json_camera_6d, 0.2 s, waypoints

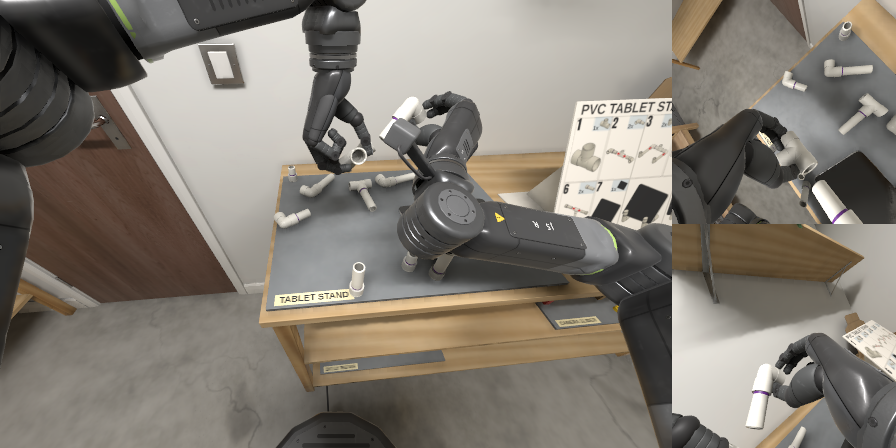R 147 -182 380, -20 -56 80, 77 -59 -22, 20, tips 16 28 125, 24 63 126, 6 63 125, -10 41 61, -22 40 55. L 29 -113 388, 60 57 56, 80 -47 -37, 31, tips 17 -19 125, 23 -68 125, 6 -61 123, -10 -43 56, -22 -42 51. Base. Head 0 35. Camera 409, 0 -71 -71
{"right": {"position": [0.147, -0.182, 0.380], "rotation": [-0.602, -0.573, -0.556, 0.773, -0.594, -0.223], "gripper": 0.020, "thumb": [0.016, 0.028, 0.125], "index": [0.024, 0.063, 0.126], "middle": [0.006, 0.063, 0.125], "ring": [-0.010, 0.041, 0.061], "little": [-0.022, 0.040, 0.055]}, "left": {"position": [0.029, -0.113, 0.388], "rotation": [-0.051, -0.670, 0.741, 0.800, -0.472, -0.371], "gripper": 0.031, "thumb": [0.017, -0.019, 0.125], "index": [0.023, -0.068, 0.125], "middle": [0.006, -0.061, 0.123], "ring": [-0.010, -0.043, 0.056], "little": [-0.022, -0.042, 0.051]}, "base": [0.000, 0.000, 0.000], "head": [0.000, 0.610]}

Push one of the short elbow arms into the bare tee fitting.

{"right": {"position": [0.156, -0.180, 0.379], "rotation": [-0.641, -0.562, -0.523, 0.736, -0.644, -0.209], "gripper": 0.005, "thumb": [0.017, 0.033, 0.124], "index": [0.023, 0.057, 0.124], "middle": [0.006, 0.064, 0.125], "ring": [-0.010, 0.041, 0.061], "little": [-0.021, 0.040, 0.055]}, "left": {"position": [0.010, -0.117, 0.380], "rotation": [-0.052, -0.670, 0.740, 0.800, -0.472, -0.371], "gripper": 0.016, "thumb": [0.019, -0.032, 0.122], "index": [0.022, -0.056, 0.122], "middle": [0.006, -0.061, 0.123], "ring": [-0.010, -0.044, 0.056], "little": [-0.021, -0.041, 0.052]}, "base": [0.000, 0.000, 0.000], "head": [-0.002, 0.611]}
